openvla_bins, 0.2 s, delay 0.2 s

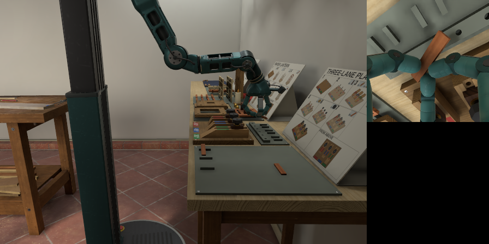R 306 -19 1055, 2 97 26, -90 14 -42, 9, tips 0 -18 137, 9 5 134, -9 5 134. Base. Camera 321, -1 -96 -26

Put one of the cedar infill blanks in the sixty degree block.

106 115 130 129 101 120 1 128 128 128 128 128 128 128 128 128 128 128 128
